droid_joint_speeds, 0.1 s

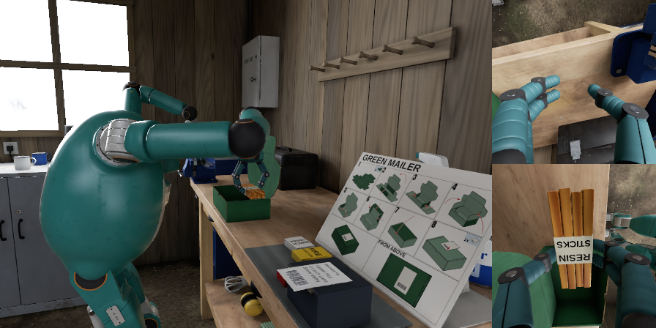R joints 91 57 -60 113 95 -101 -104, 415 -143 129, 0 -4 -100, -100 1 0, 44, tips 0 -30 145, 12 30 147, -12 30 147. L joints 37 128 -27 133 105 -59 -66, 339 399 148, 24 8 -97, 22 97 13, 39, tips 0 28 145, 12 -28 147, -12 -28 147. Torso joints 468. Base. Camera 92 -1129 375, 29 94 -16, 96 -29 1

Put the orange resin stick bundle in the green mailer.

[0.19, -0.69, -0.15, -0.33, -0.16, 0.05, 0.27, 0.77, 0.000, 0.000, 0.000, 0.000, 0.000, 0.000, 0.000, 0.000, 0.000, -0.03, -0.03, 0.02, -0.01, -0.02, -0.01, 0.01, 0.69, 0.000, 0.000, 0.000, 0.000, 0.000, 0.000, 0.000, 0.000, 0.000, 0.004, 0.000, 0.000, 0.00]
